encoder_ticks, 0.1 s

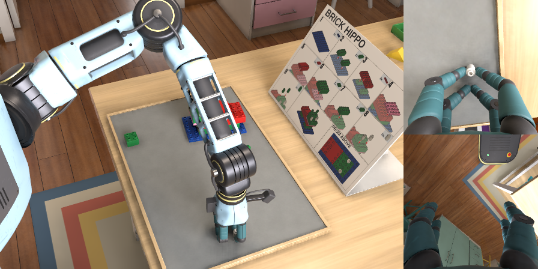R joints -14 132 28 98 132 -92 -66, 412 -323 346, 0 0 -100, 0 100 0, 112, tips 19 -66 131, 19 66 131, -19 66 131, -19 -66 131. L joints -61 132 33 104 -76 54 -20, 442 281 29, 0 0 -100, 47 -88 0, 13, tips 19 14 131, 19 -15 131, -19 -7 131, -19 6 132. Torso joints 580. Base. Camera 584 -304 913, -23 68 -70, 94 33 0
1891,3554,2367,3161,3550,996,1302,112,19,-66,131,19,66,131,-19,66,131,-19,-66,131,1349,3553,2427,3236,1179,2658,1826,13,19,14,131,19,-15,131,-19,-7,131,-19,6,132,580,0,0,2048

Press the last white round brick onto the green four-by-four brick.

1891,3554,2367,3161,3550,996,1302,112,19,-66,131,19,66,131,-19,66,131,-19,-66,131,1349,3553,2427,3235,1179,2658,1825,0,19,6,127,19,0,124,-19,8,123,-19,-10,124,580,0,0,2048
